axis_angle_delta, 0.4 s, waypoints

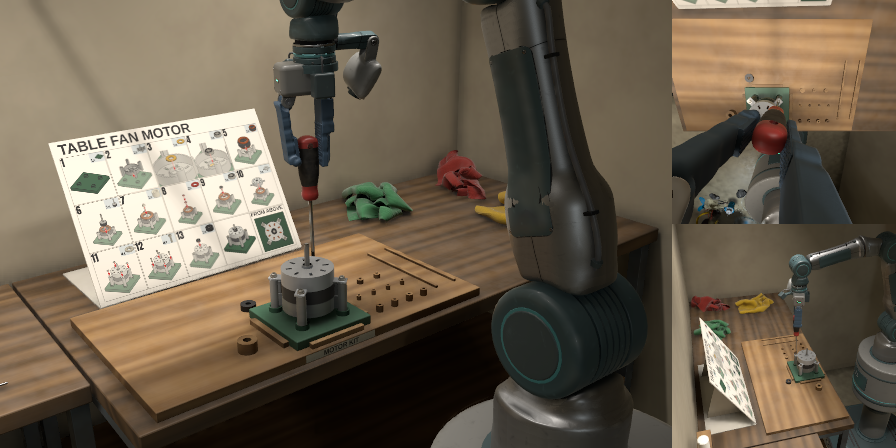R 520 9 268, -1 0 -100, -24 -97 1, 31. Base. Camera -441 611 579, 78 -51 -35, -56 -83 -2

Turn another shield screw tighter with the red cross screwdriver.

position: -0.1 0.0 -0.8; rotation: 0.01 0.00 -1.00 2.0; gripper: 2.2
base: 0.0 0.0 0.0
